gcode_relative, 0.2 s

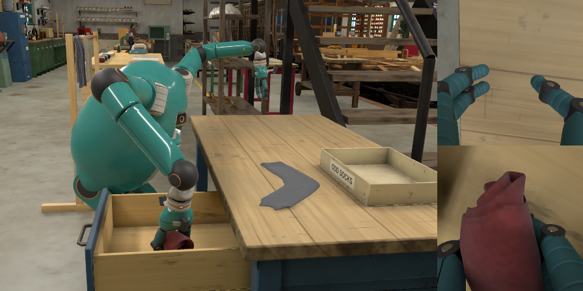R 249 -609 678, -18 19 -97, 72 69 0, 2, tips 0 -18 145, 12 0 146, -12 2 146. L 453 501 932, 14 9 -99, 32 -95 -4, 50, tips 0 34 145, 12 -33 147, -12 -33 146. Base. Camera 484 -1645 1240, -11 96 -25, 99 12 2

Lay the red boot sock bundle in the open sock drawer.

T1 G91 G1 X0.0 Y0.0 Z0.0 A0.0 B0.0 C0.0 S62.3
T1 M100 (thumb) 0.0 -53.1 10.0
T1 M100 (index) 0.0 60.1 9.9
T1 M100 (middle) 0.0 53.1 10.0
T2 G91 G1 X0.0 Y0.0 Z0.0 A0.0 B0.0 C0.0 S50.6
